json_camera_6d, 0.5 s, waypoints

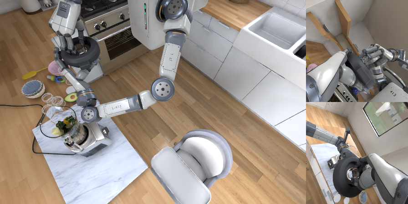R -264 -192 536, -13 46 88, -35 81 -47, 28, tips 14 23 124, 24 67 125, 5 64 125, -9 41 57, -21 41 53. L -257 -172 555, 27 -94 22, 95 30 11, 96, tips 20 12 123, 21 -130 107, 1 -119 117, -16 -104 119, -31 -125 83. Camera 1825, 1 -51 -86
{"right": {"position": [-0.264, -0.192, 0.536], "rotation": [0.929, 0.366, -0.056, -0.348, 0.808, -0.475], "gripper": 0.028, "thumb": [0.014, 0.023, 0.124], "index": [0.024, 0.067, 0.125], "middle": [0.005, 0.064, 0.125], "ring": [-0.009, 0.041, 0.057], "little": [-0.021, 0.041, 0.053]}, "left": {"position": [-0.257, -0.172, 0.555], "rotation": [0.165, -0.175, -0.971, 0.948, 0.300, 0.107], "gripper": 0.096, "thumb": [0.020, 0.012, 0.123], "index": [0.021, -0.130, 0.107], "middle": [0.001, -0.119, 0.117], "ring": [-0.016, -0.104, 0.119], "little": [-0.031, -0.125, 0.083]}}

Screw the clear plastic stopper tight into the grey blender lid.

{"right": {"position": [-0.263, -0.186, 0.549], "rotation": [0.878, 0.465, -0.114, -0.463, 0.763, -0.451], "gripper": 0.013, "thumb": [0.018, 0.055, 0.114], "index": [0.022, 0.051, 0.120], "middle": [0.005, 0.050, 0.118], "ring": [-0.010, 0.043, 0.055], "little": [-0.021, 0.042, 0.051]}, "left": {"position": [-0.257, -0.173, 0.554], "rotation": [0.167, -0.172, -0.971, 0.947, 0.302, 0.110], "gripper": 0.096, "thumb": [0.020, -0.004, 0.127], "index": [0.021, -0.130, 0.107], "middle": [0.004, -0.108, 0.119], "ring": [-0.014, -0.097, 0.120], "little": [-0.031, -0.125, 0.084]}}
